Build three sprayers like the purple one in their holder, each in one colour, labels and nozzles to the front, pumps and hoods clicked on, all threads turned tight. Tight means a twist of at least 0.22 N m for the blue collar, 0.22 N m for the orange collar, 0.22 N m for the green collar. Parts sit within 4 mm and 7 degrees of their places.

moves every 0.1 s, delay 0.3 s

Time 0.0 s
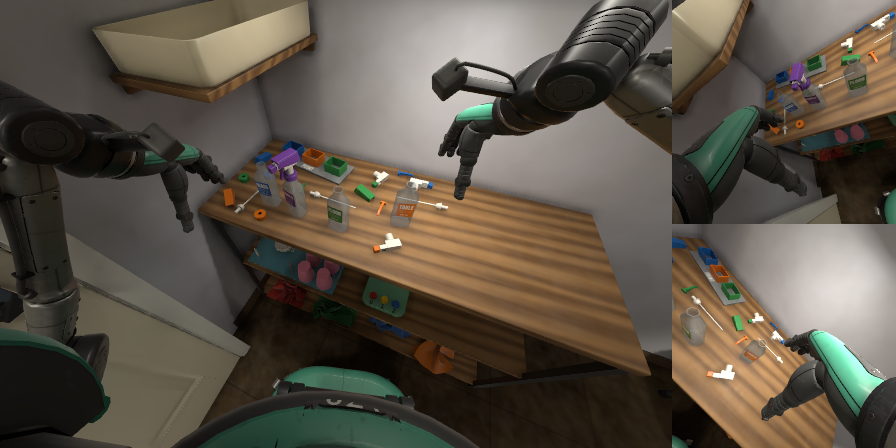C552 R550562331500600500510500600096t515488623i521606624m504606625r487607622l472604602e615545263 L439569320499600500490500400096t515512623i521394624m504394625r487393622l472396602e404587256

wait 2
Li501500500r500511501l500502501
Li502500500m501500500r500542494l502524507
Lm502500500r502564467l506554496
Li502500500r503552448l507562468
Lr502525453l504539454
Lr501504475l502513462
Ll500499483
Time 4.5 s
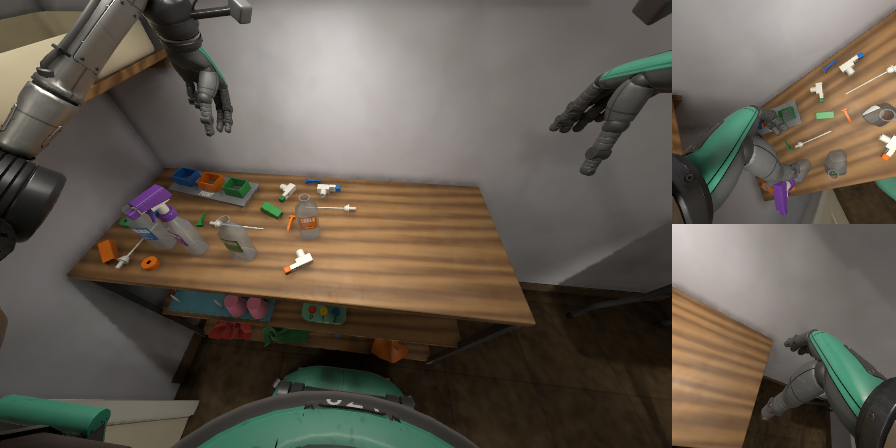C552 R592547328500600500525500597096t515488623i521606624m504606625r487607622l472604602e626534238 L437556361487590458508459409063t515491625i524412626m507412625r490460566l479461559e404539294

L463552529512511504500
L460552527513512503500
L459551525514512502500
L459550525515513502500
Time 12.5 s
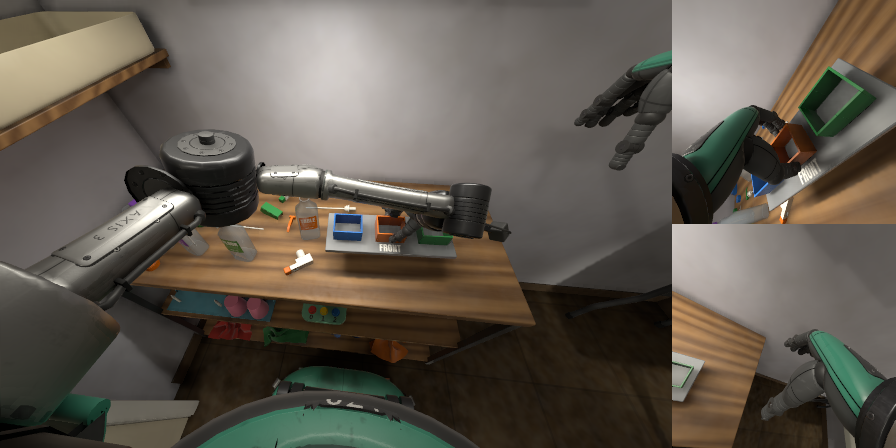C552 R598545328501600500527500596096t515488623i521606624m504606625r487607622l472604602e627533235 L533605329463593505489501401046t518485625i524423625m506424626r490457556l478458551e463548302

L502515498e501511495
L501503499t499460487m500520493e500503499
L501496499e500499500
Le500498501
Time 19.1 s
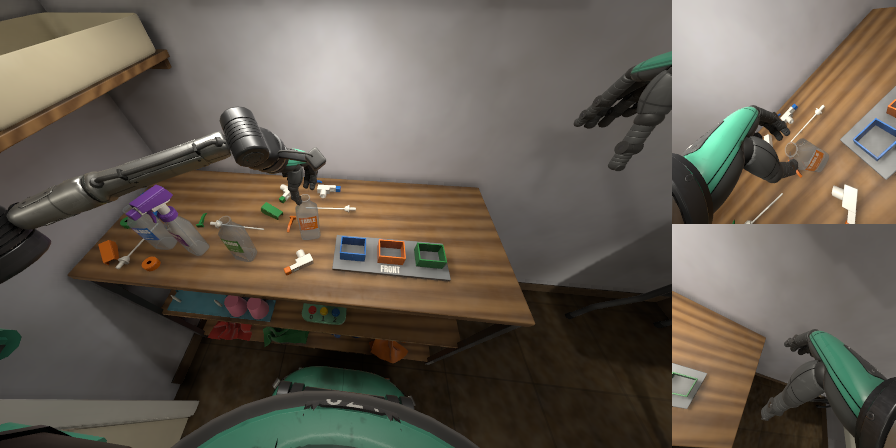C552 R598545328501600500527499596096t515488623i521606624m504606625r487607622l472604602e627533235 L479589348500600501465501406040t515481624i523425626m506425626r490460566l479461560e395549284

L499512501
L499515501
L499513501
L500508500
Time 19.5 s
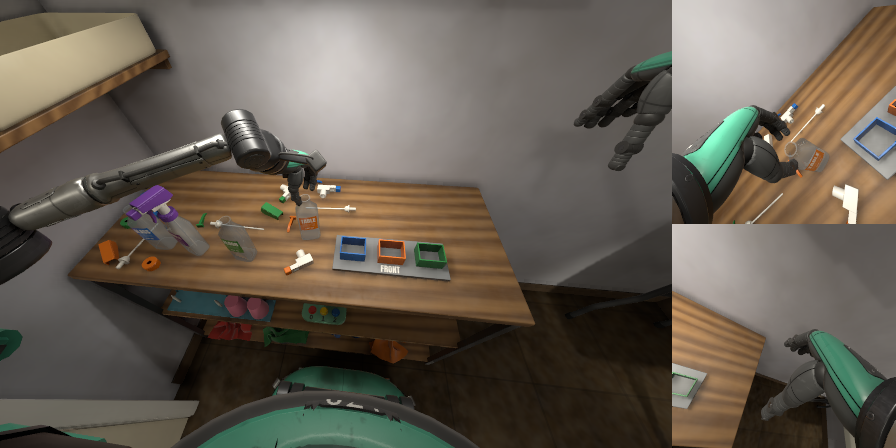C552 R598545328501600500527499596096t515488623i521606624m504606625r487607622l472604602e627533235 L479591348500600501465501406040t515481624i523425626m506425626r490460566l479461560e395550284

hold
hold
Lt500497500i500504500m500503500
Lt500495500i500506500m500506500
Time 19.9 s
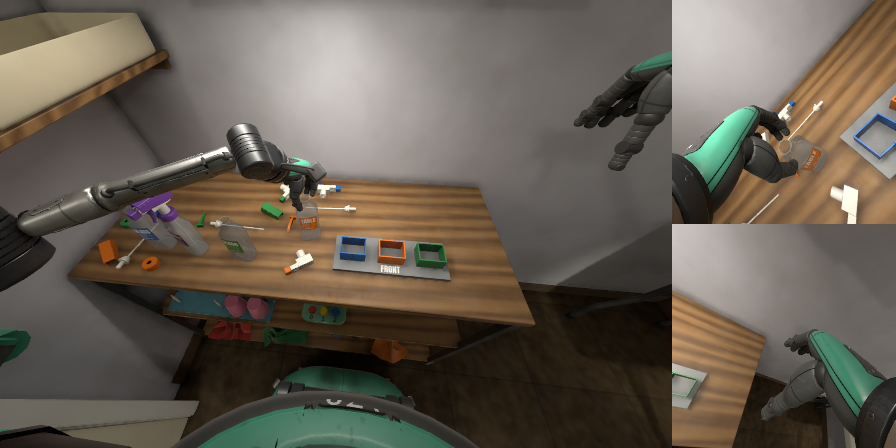C552 R598545328501600500527499596096t515488623i521606624m504606625r487607622l472604602e627533235 L479595348500600501465501406040t515481624i523425626m506425626r490460566l479461560e395551283

Lt500495500i500506500
Lt500495500i500506500m500506500
Lt500496500i500506500m500506500
Lt500496500i500506500m500506500
Lt500496500i500506500m500506500
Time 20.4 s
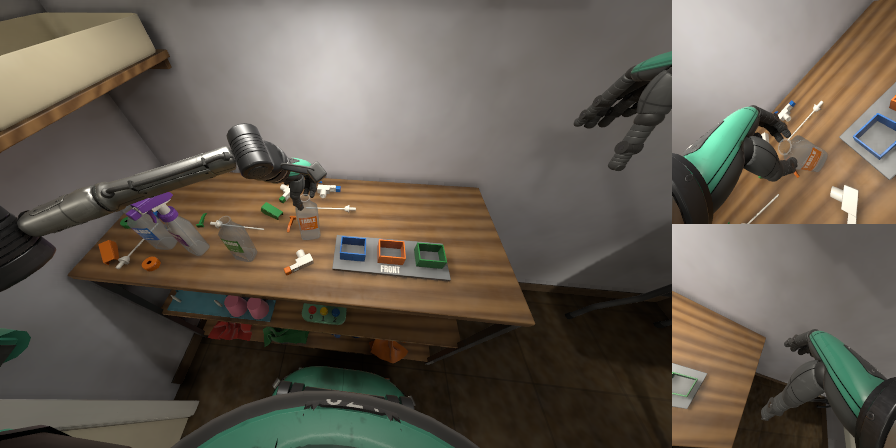C552 R598545328501600500527499596096t515488623i521606624m504606625r487607622l472604602e627533235 L479595348500600501465501406030t515476624i523431626m506431626r490460566l479461560e395551283

Lt500501500i500502500m500503500
Lt500493498i500504498m500503498r500500499l500500499
Lt501486496i499506497m500505497r500500497l500500497
Lt502480494i499508497m500507496l501500497
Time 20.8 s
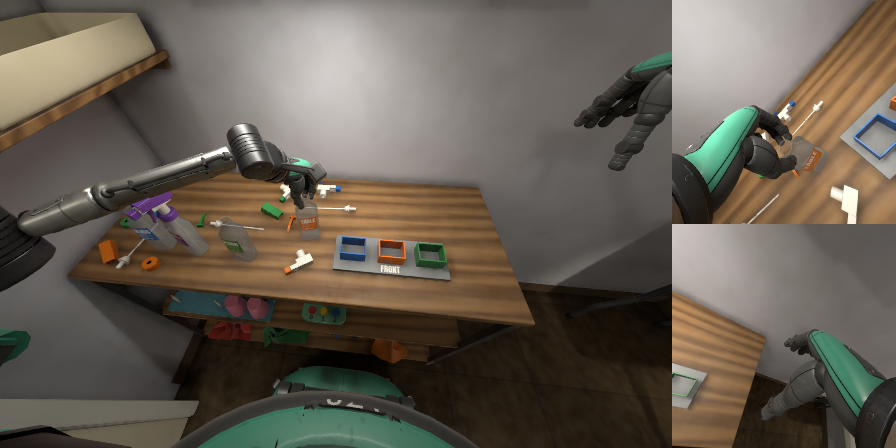C552 R598545328501600500527499596096t515488623i521606624m504606625r487607622l472604602e627533235 L479595348500600502465501406022t515474625i524437626m506437626r490460566l479461560e395551283

Lt502482495r500500497
Li499508498m500508497r500500497l501499497
hold
Lr500500497
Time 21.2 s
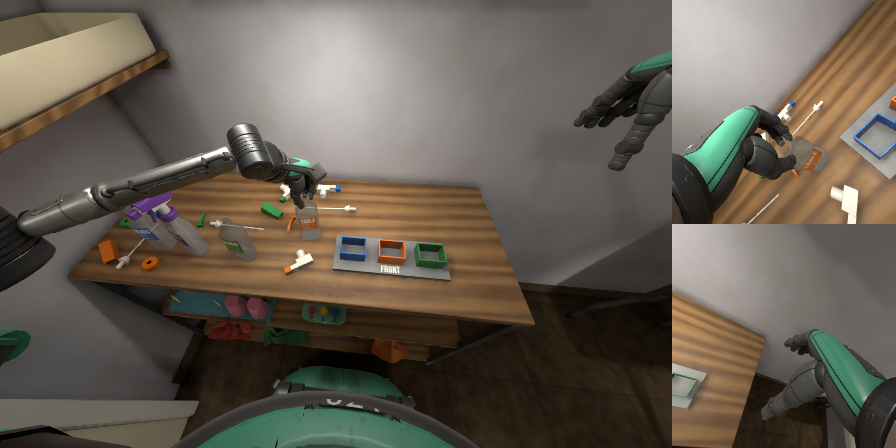C552 R598545328501600500527499596096t515488623i521606624m504606625r487607622l472604602e627533235 L479595348500600501465501406019t515472624i524438625m506437625r490460564l479461557e395551283

L500498500r500500497l500500498
L500486500
L501474499r500499497l500500498
L505468497499500500500
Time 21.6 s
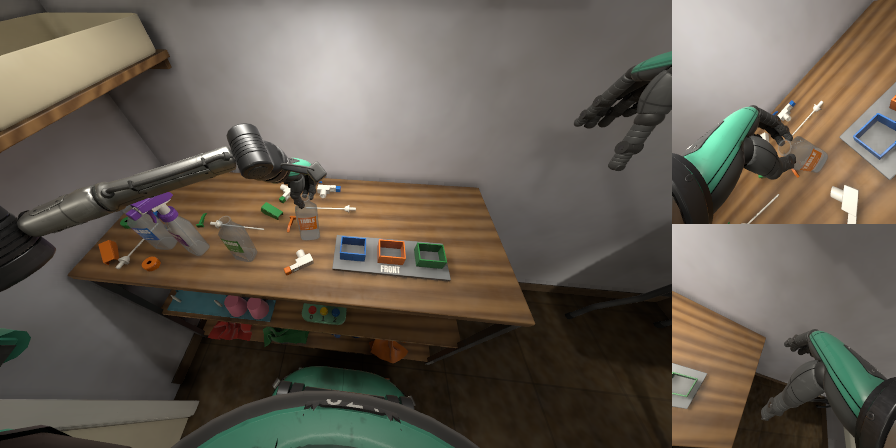C552 R598545328501600500527499596096t515488623i521606624m504606625r487607622l472604602e627533235 L479595348500600501465501406019t515471624i524438625m506437625r490460561l479460555e395551283

L511470493
L526469488497501499500r500499499l500499499e515491517
L541470482496502499500e527492525
L556476478496503499500e539495530
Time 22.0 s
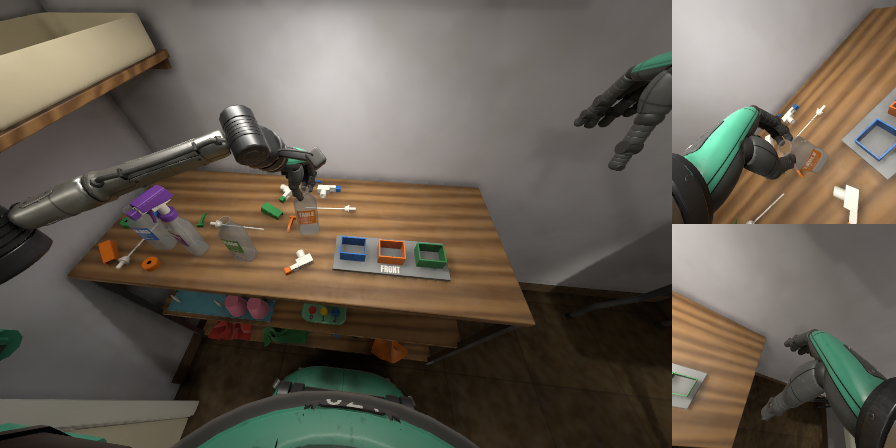C552 R598545328501600500527499596096t515488623i521606624m504606625r487607622l472604602e627533235 L480585347500600501465501406019t515471624i524438625m506437625r490459558l479460552e396548286

L565485477497504499500r499499499l500499499e549499531
L570495477498507499500e555501528
L570502478499509500500e556503522
L564507480502512500500e550503515
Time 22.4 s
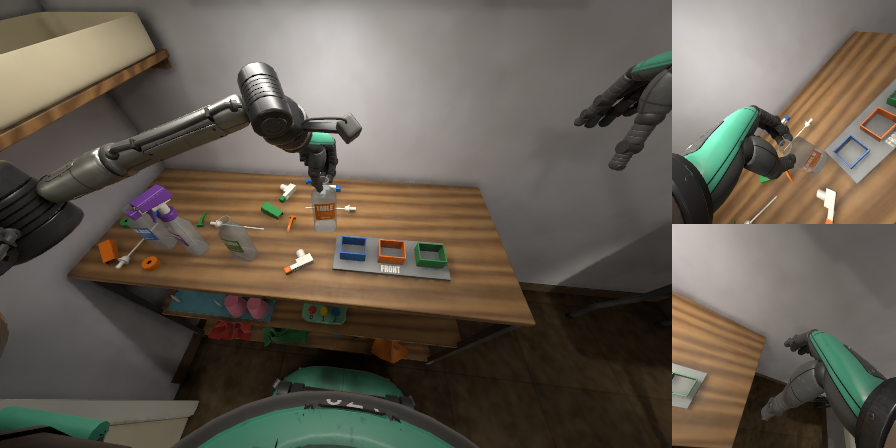C552 R598545328501600500527499596096t515488623i521606624m504606625r487607622l472604602e627533235 L498575340501600496462497407019t515471624i524438625m506437625r490459557l478459552e411546297

L554510482504513500500
L537513486505512500500
L523512490504509500500
L510508495503505500500
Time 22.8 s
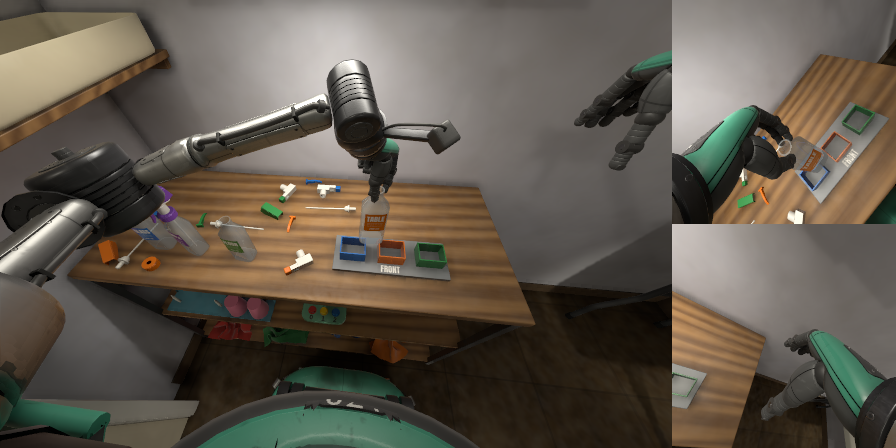C552 R598545328501600500527499596096t515488623i521606624m504606625r487607622l472604602e627533235 L525576331500600496450497414019t515471624i524438625m506437625r490458556l478458551e431547304

hold
hold
hold
L500507500501498499500
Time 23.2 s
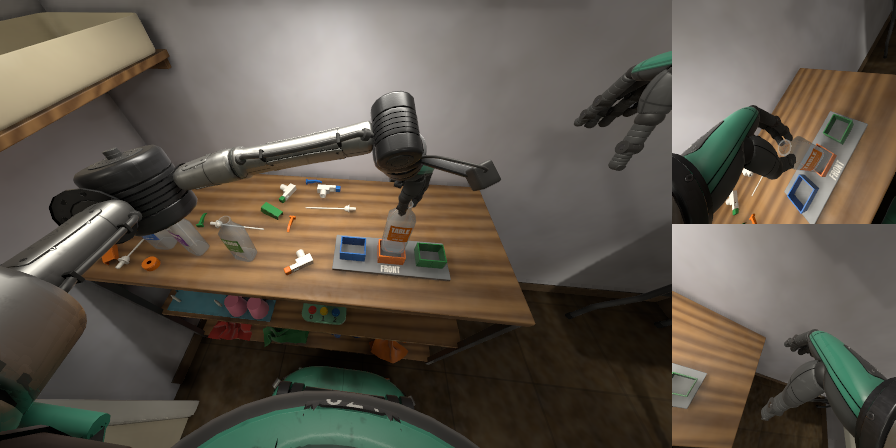C552 R598545328501600500527499596096t515488623i521606624m504606625r487607622l472604602e627533235 L534580328499600501441500419019t515471624i524438625m506437625r490458556l478458551e436549304

L500515499501497499500
L500522499501498499500
L500524500
L499521500
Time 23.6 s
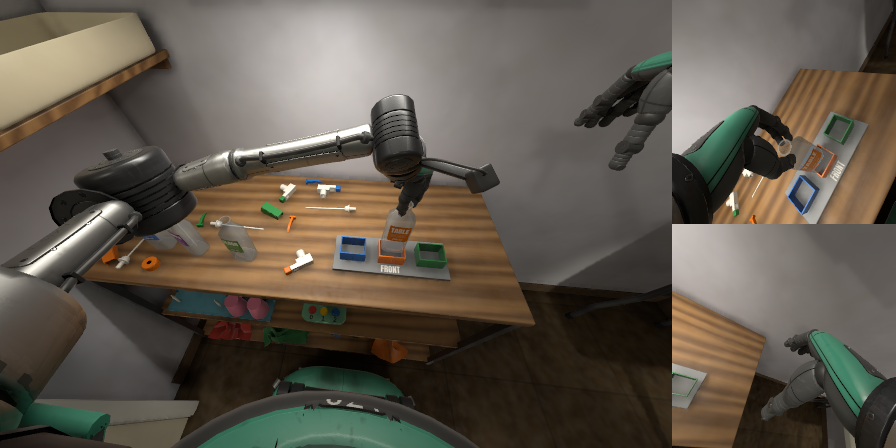C552 R598545328501600500527499596096t515488623i521606624m504606625r487607622l472604602e627533235 L534582328500600502442501419019t515471624i524438625m506437625r490458556l478458551e435550304

L500514500
L500507500
hold
hold
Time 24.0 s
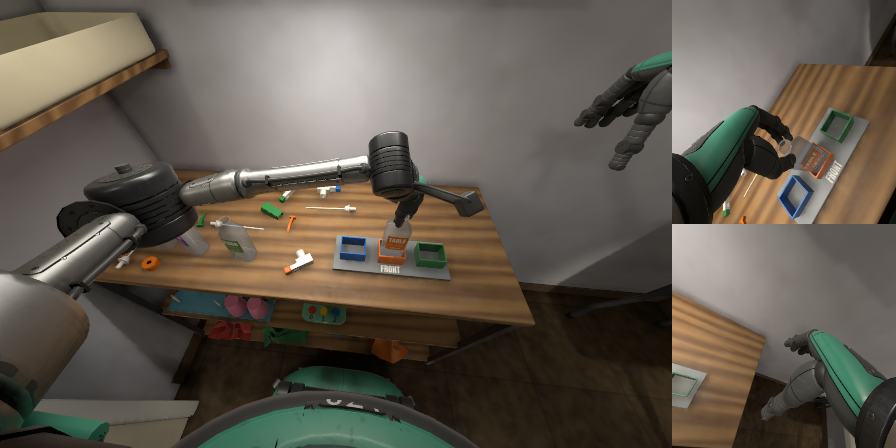C552 R598545328501600500527499596096t515488623i521606624m504606625r487607622l472604602e627533235 L534590328501600502443502418019t515471624i524438625m506437625r490458556l478458551e435554302

Lt502488497i499506498m500506498r500499500
Lt501496499i499502499m500502499
Lt500501500i500499500m500499500r500501500
Lt500501500i500499500m500499500r500501500
Lt500501500i500498500m500498500
Lt500502500i500498500m500498500
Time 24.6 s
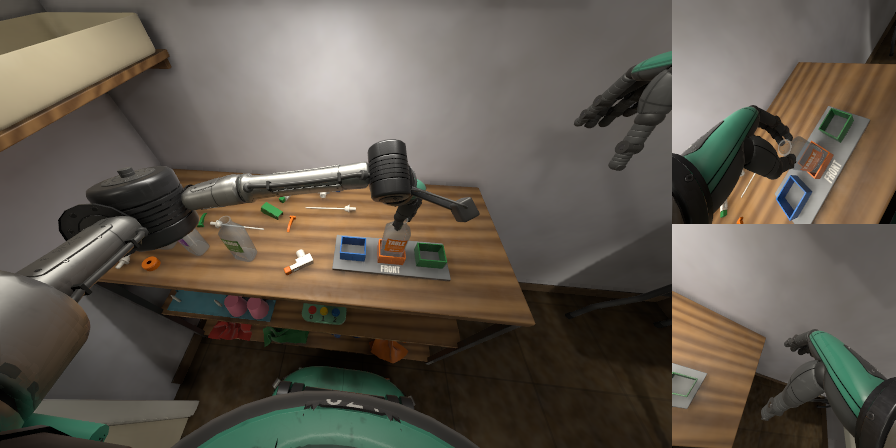C552 R598545328501600500527499596096t515488623i521606624m504606625r487607622l472604602e627533235 L534592328501600503443502418019t516472624i524438625m507437625r490457556l478458551e435555302

Lt500506500i500493500m500493500r500500501l500501501
Lt500509500i500490500m500491500r500502503
Lt500506500r500501506l501502505
Lt500502500l501501504
Lr500500503l501502504
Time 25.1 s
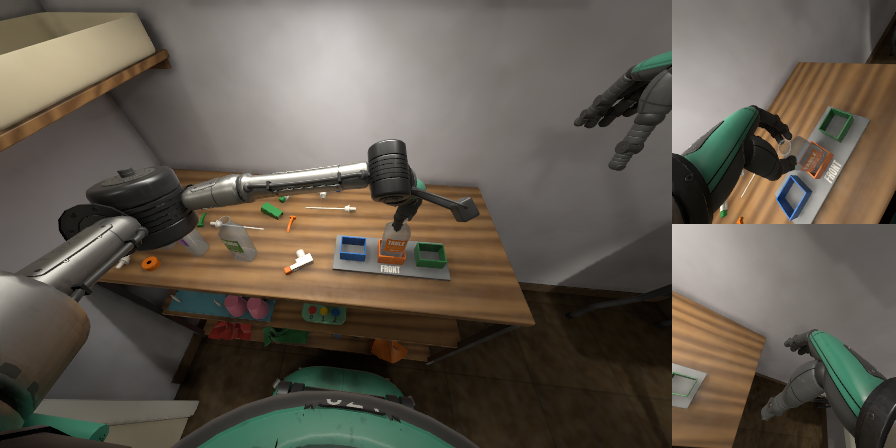C552 R598545328501600500527499596096t515488623i521606624m504606625r487607622l472604602e627533235 L534592328501600503443502418030t515477624i524432625m507431625r490458557l478459551e435555302

Lr500500502l500501504
Lr500500502l500500504
Lr500500502
Lr500500502
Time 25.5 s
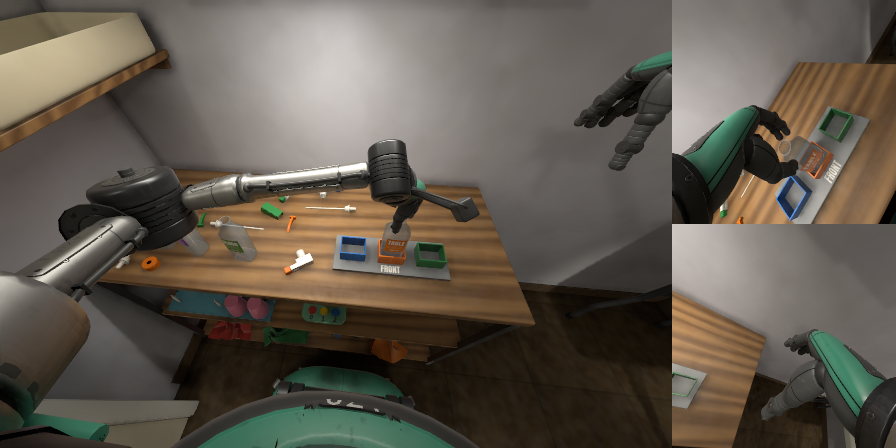C552 R598545328501600500527499596096t515488623i521606624m504606625r487607622l472604602e627533235 L534592328501600503443502418040t515481624i524425625m507425625r490460562l479461556e435555302

Lr500500502
hold
L500497500
L500485500e501490503
L499471499
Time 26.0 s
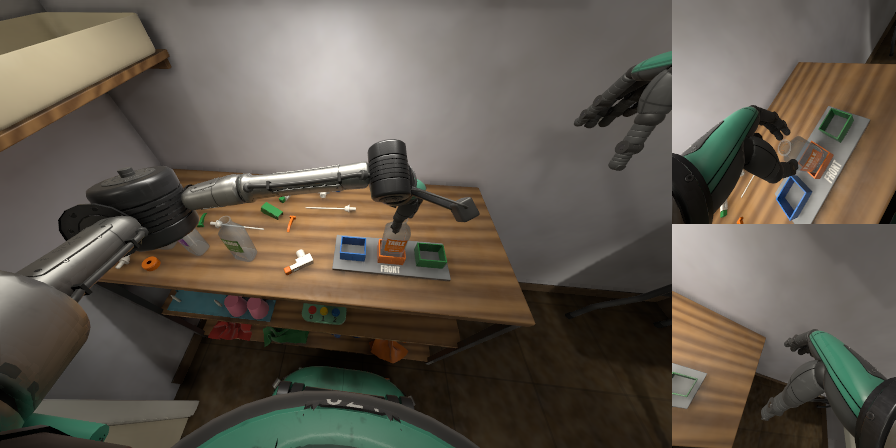C552 R598545328501600500527499596096t515488623i521606624m504606625r487607622l472604602e627533235 L534592328501600503443502418040t515481624i524425625m507425625r490460566l478461560e435555302

L495461500500500501500
L490460500
L483466502499501501500
L475476503499502501500
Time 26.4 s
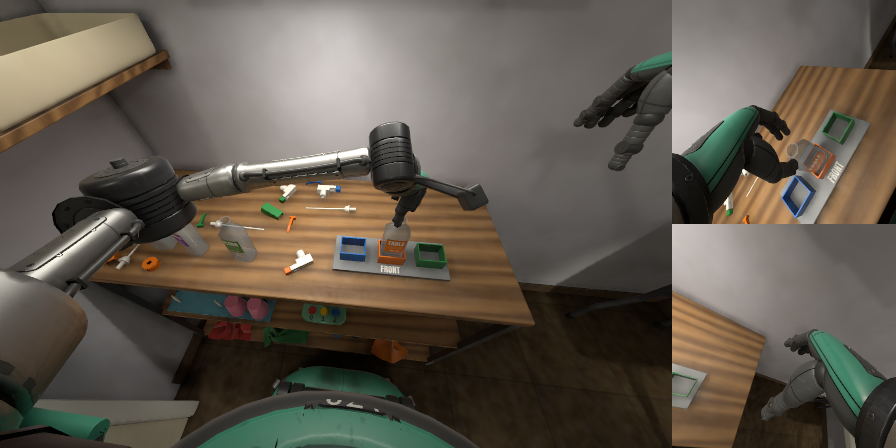C552 R598545328501600500527499596096t515488623i521606624m504606625r487607622l472604602e627533235 L534582328500600503443502418040t515481624i524425625m507425625r490460566l478461560e435550304

L459484506499504502500
L444489507499505502500e448494486
L434496506499507501500e438496477
L431502505499507501500e437498469
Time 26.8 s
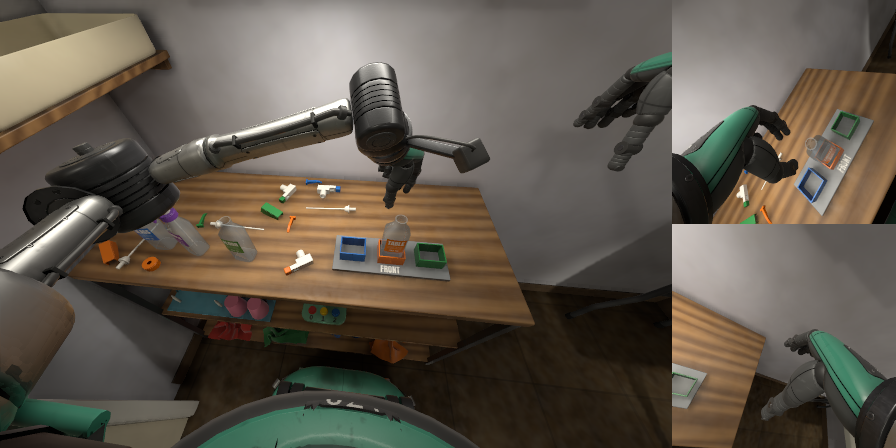C552 R598545328500600500527500596096t515488623i521606624m504606625r487607622l472604602e627533235 L523571329499600502440501420040t515481624i524425625m507425625r490460566l478461560e426546303

L431508505498508501500e439498461
L432510504499509501500
L432512503499509501500
L431513501499509500500
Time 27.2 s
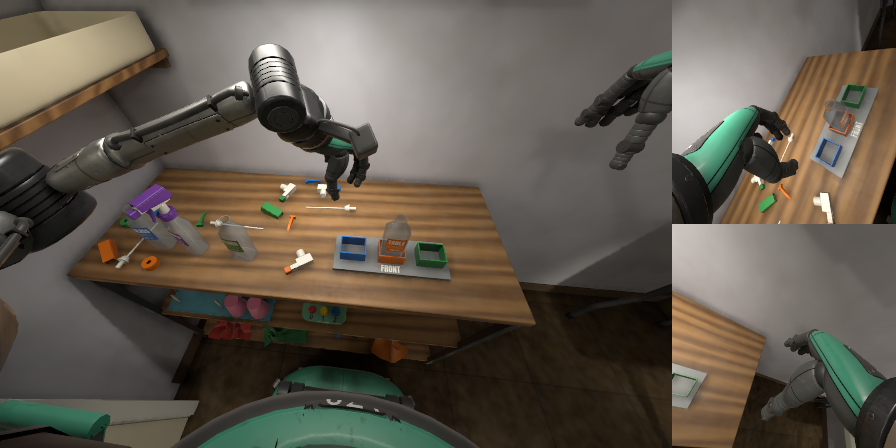C552 R598545328500600500527499596096t515488623i521606624m504606625r487607622l472604602e628533235 L496571331497600501433499426040t515481624i524425625m507425625r490460566l478461560e401544291

L431513501500510500500
L432514500500510499500
L433516499500510499500
L436517498500510499500
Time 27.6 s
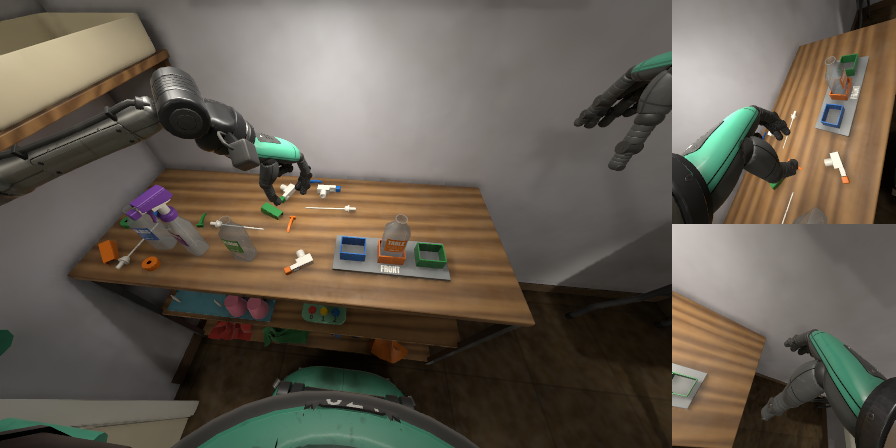C552 R598545328500600500527499596096t515488623i521606624m504606625r487607622l472604602e627533235 L468576332497600501423498436040t515480624i524425625m507425625r490460566l478461560e382540269

L449515498500509499500
L463515498500508500500
L476517498500507500500
L483518498500505500500
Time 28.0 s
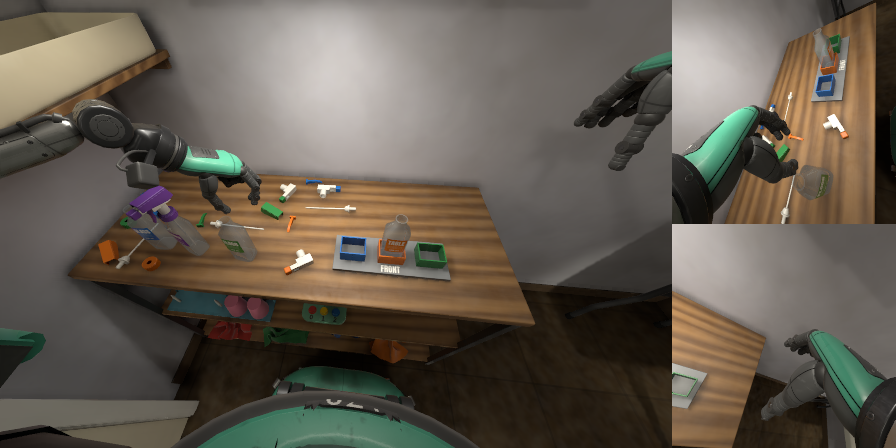C552 R598545328500600500527499596096t515488623i521606624m504606625r487607622l472604602e627533235 L443583331499600501415500447040t515481624i524425625m507425625r490460566l478461560e374532251

L490512499500503500500
hold
hold
hold
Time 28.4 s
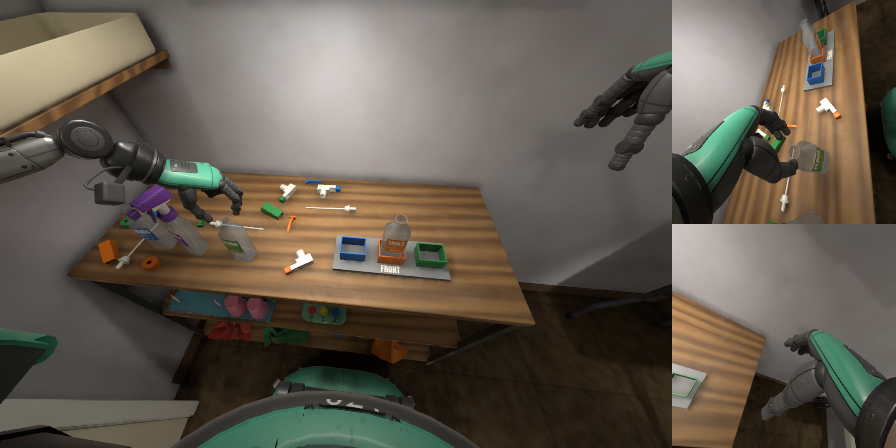C552 R598545328501600500527499596096t515488623i521606624m504606625r487607622l472604602e627533235 L435589330499600501412500453040t515481624i524425625m507425625r490460566l478461560e373531248

L501506500
L500512500
L500515500
L500513500
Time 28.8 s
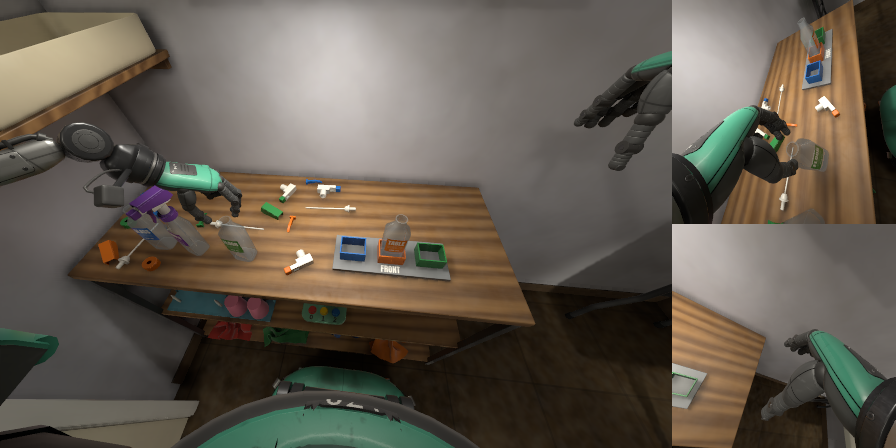C552 R598545328501600500527499596096t515488623i521606624m504606625r487607622l472604602e627533235 L435590330499600502411500454040t515481624i524425625m507425625r490460566l478461560e373531248

L500508500
L500503500
hold
Lt500498500i500503500m500503500
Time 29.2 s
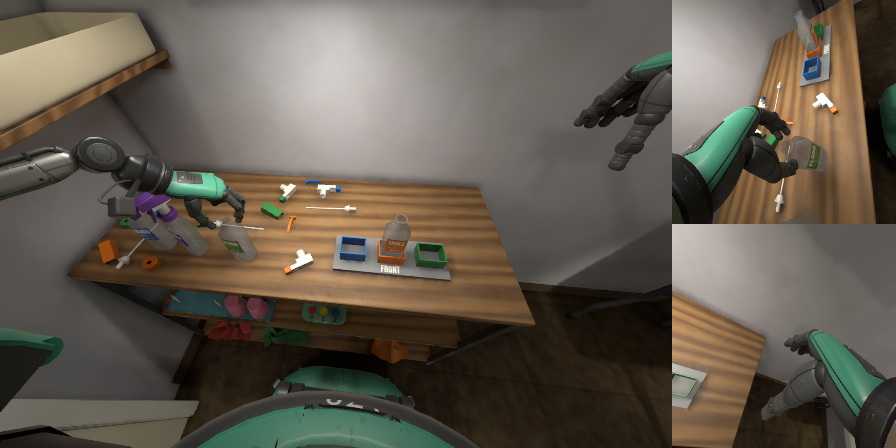C552 R598545328501600500527499596096t515488623i521606624m504606625r487607622l472604602e627533235 L435595330499600501411500454040t515481624i524425625m507425625r490460566l478461560e373532249

Lt500496500i500505500m500505500
Lt500496500i500505500m500505500
Lt500496500i500505500m500505500
Lt500497500i500505500m500505500
Lt500497500i500505500m500505500
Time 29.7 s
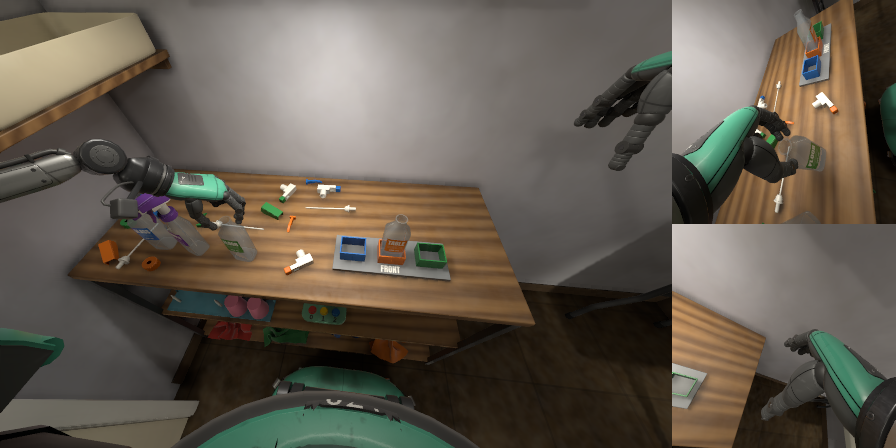C552 R598545328501600500527499596096t515488623i521606624m504606625r487607622l472604602e627533235 L435596330499600501411500454034t515478624i524429625m507429625r490460566l478461560e373532249

Lt500497500i500505500m500505500
Lt500496500i500505500m500506500
Li500505500m500506500
Lt499500500i499501500m500501500
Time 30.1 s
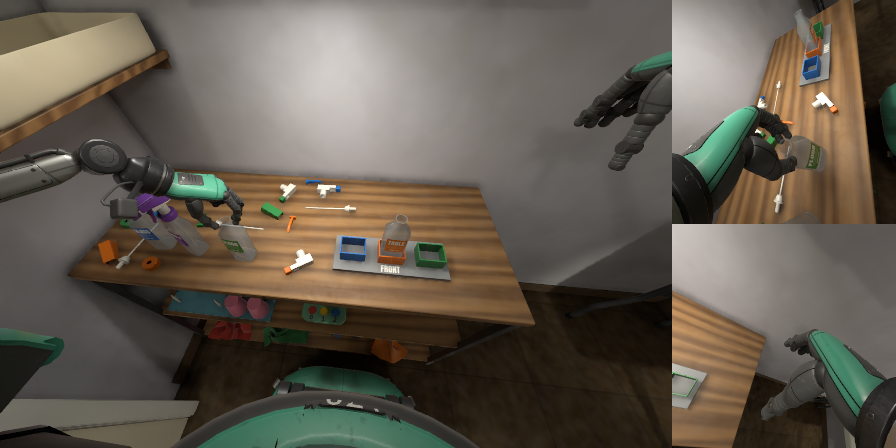C552 R598545328501600500527499596096t515488623i521606624m504606625r487607622l472604602e627533235 L435595330499600501411500454025t515474624i524435625m507435626r490460566l478461560e373532249

Lt500493498i499503499m499503498r500500499l501500499
Lt501486496i499505498m499505497r500500497l501500497
Lt502482495i499508497m499508496
Lr500500497
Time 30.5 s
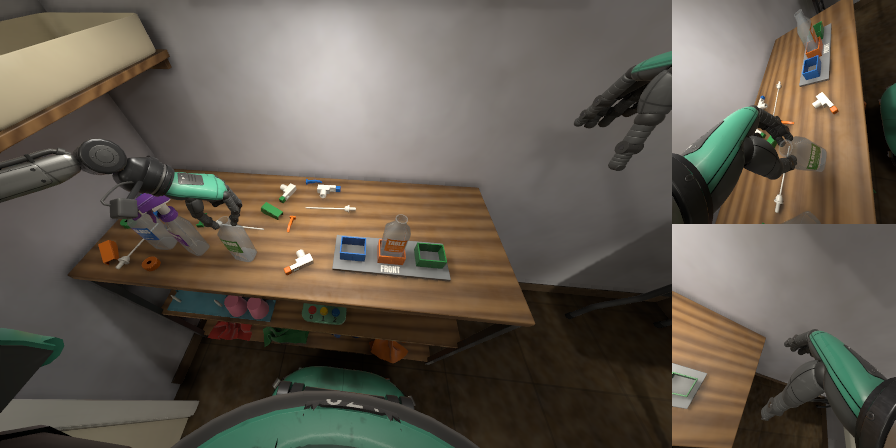C552 R598545328501600500527499596096t515488623i521606624m504606625r487607622l472604602e627533235 L435595331499600501411500454021t515474625i524438626m507438626r490460566l478461560e373532249

Lt501483496i498509498m500508497r500500497l501500498
Ll501500498
Li498509497r500500497l500500498
L500498500r500499497l500500498
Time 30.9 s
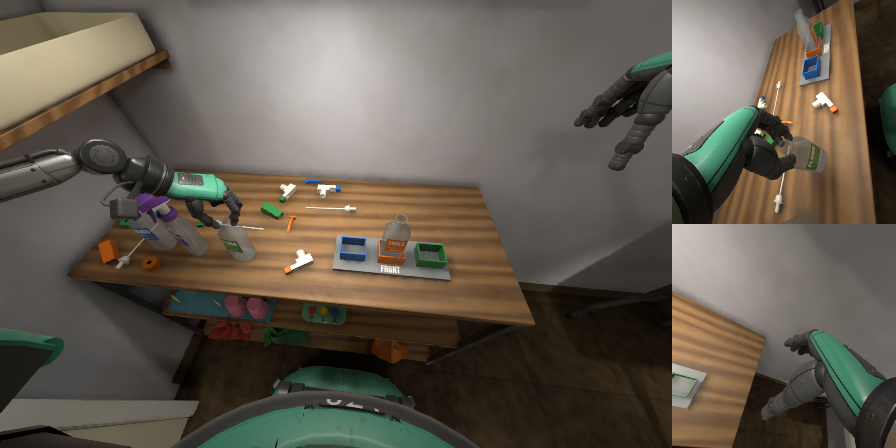C552 R598545328501600500527499596096t515488623i521606624m504606625r487607622l472604602e627533235 L435596330499600501411500454018t515472624i524438625m506439625r490460562l479461557e373532249

L500487500
L501475500r500499497l500499498
L503470498500500499500
L508470497
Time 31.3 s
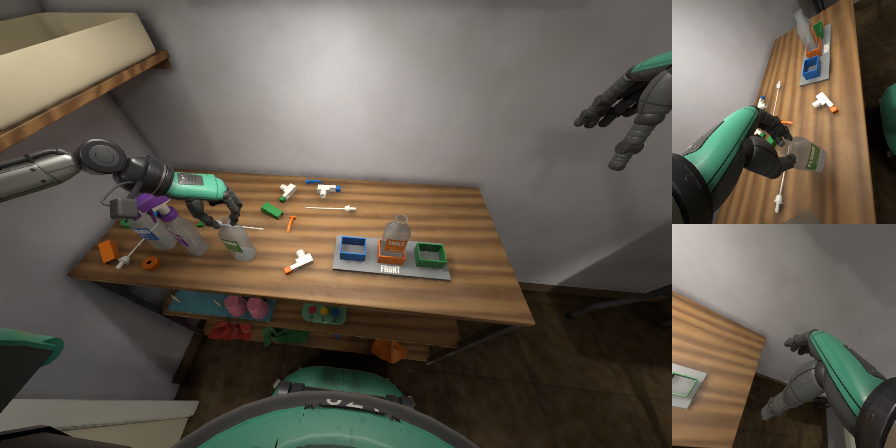C552 R598545328501600500527499596096t515488623i521606624m504606625r487607622l472604602e627533235 L435595330499600501411500454018t515472624i523438625m506439625r490459559l479460554e373532249

L518465495501501498500r500499499l500499499
L530457494503502498500
L540452492503502497500
L547451491503502497500r499499499l500499499
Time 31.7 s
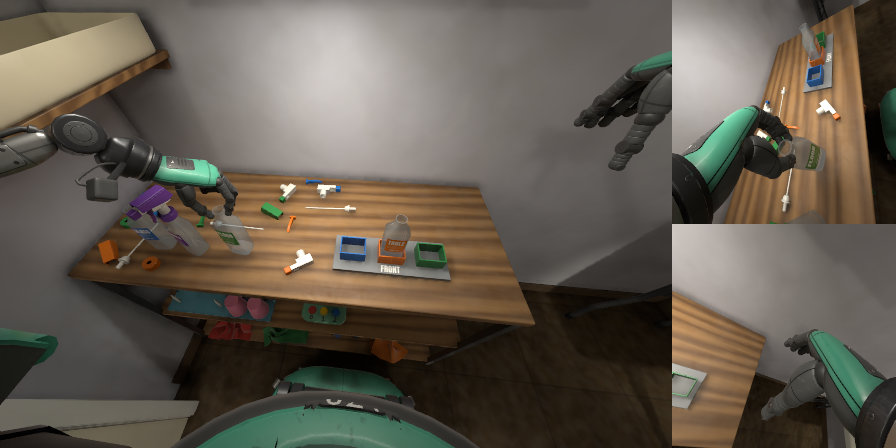C552 R598545328501600500527499596096t515488623i521606624m504606625r487607622l472604602e627533235 L437583330500600502411501454018t515472624i523438625m506439625r490459557l478460552e373530248

L551452490502502497500e509507531
L552454491502501498500e513508538
L554456493503501498500e518508545
L556458493502501498500e525506551
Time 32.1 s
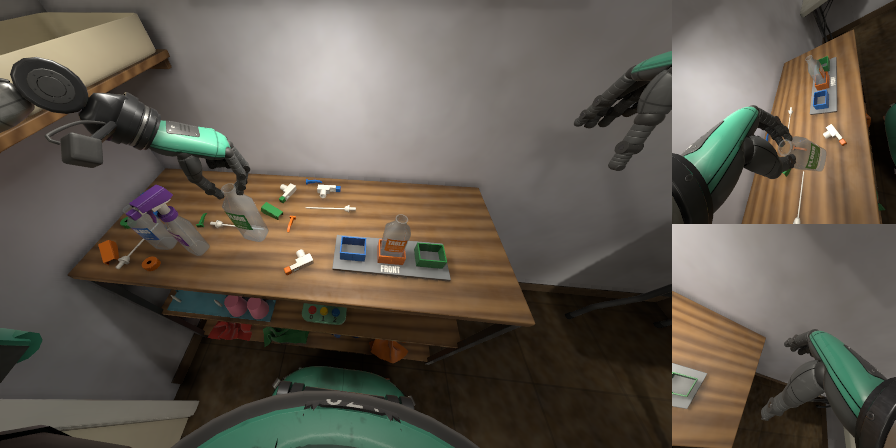C552 R598545328501600500527499596096t515488623i521606624m504606625r487607622l472604602e627533235 L454564327504600506410506457018t515472624i523438625m506439625r490458556l478458551e375532256

L558461494502501498500e533500554
L560463494e539492553
L562469495501500499500e546489551
L564473496501499499500e552486547
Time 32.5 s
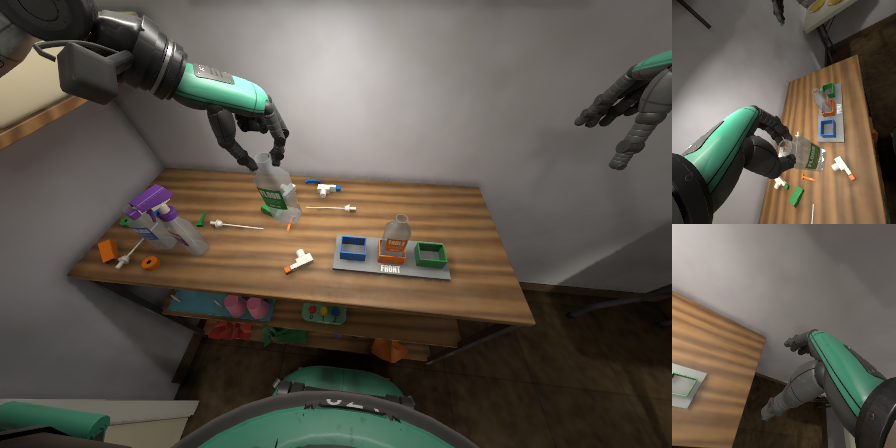C552 R598545328501600500527499596096t515488623i521606624m504606625r487607622l472604602e627532235 L476546323506599509410510458018t515472624i523438625m506439625r490457556l478458551e385533276

L567481498e556484541
L567489498500498500500
L559498499499498500500
L549505500499498500500
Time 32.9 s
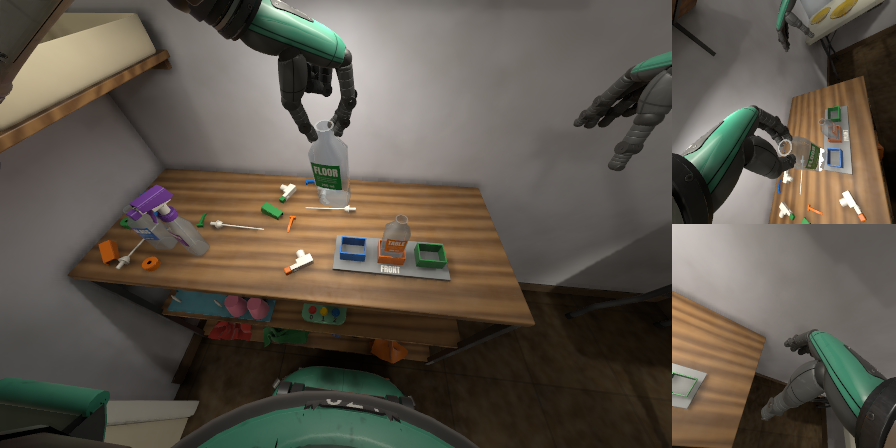C552 R598545328501600500527499596096t515488623i521606624m504606625r487607622l472604602e627533235 L502534322508599511410511458018t515472624i523438625m506439625r490457556l478458551e406528296

L540511502500498500500
L537516502499498500500
L541527503498497501500
L547540504498496502500e540508507
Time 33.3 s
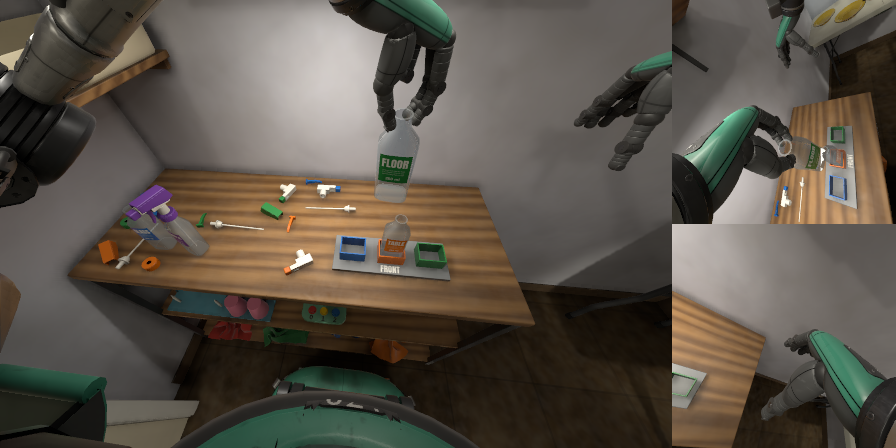C552 R598545328501600500527499596096t515488623i521606624m504606625r487607622l472604602e627533235 L525533322506599509411510455018t515472624i523438625m506439625r490457556l478458551e425524304

L547550504498496502500e539512505
L542555504497496501500e535517502
L533555504497496501500e529520500
L525551503498497501500e523521498
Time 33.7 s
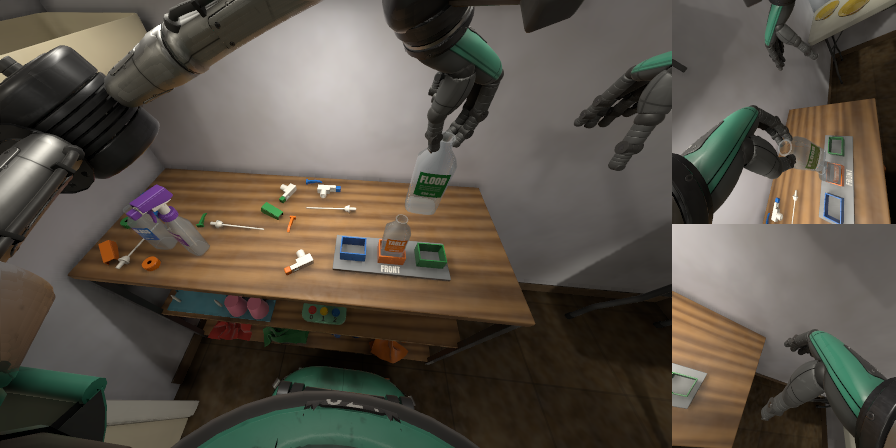C552 R598545328501600500527499596096t515488623i521606624m504606625r487607622l472604602e628533235 L540543323504600507413507451018t515472624i523438625m506439625r490457556l478458551e437526307

L517543502499498501500e516518498
L511534502499498500500
L507532502499498500500
L506529501499499501500
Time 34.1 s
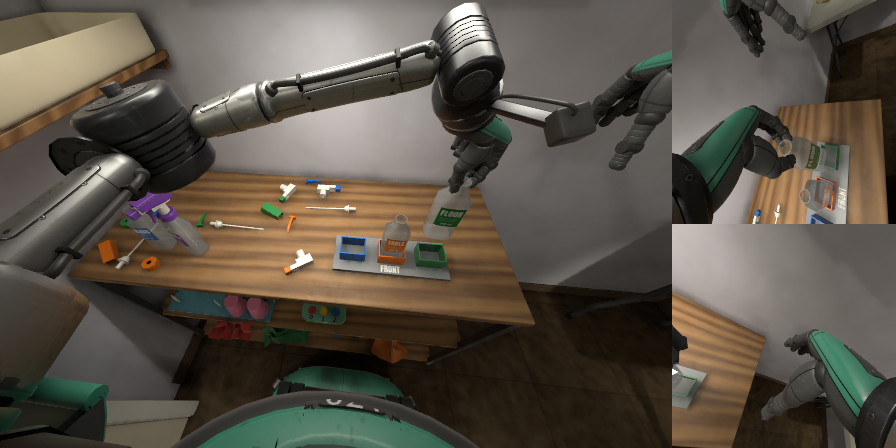C552 R598545328501600500527499596096t515488623i521606624m504606625r487607622l472604602e627533235 L556567325501600502416502446018t515472624i523438625m506439625r490457556l478458551e451535307

L503518500
L501506500
hold
hold
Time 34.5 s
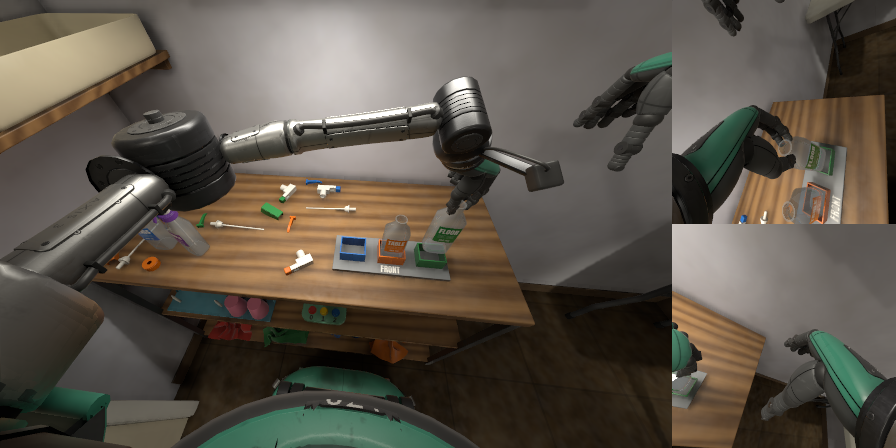C552 R598545328501600500527500596096t515488623i521606624m504606625r487607622l472604602e627533235 L559580325499600501417500445018t515472624i523438625m506439625r490457556l478458551e454540306

L499507500500497500500
L500515500500496501500
L500522499499497501500
L500523500
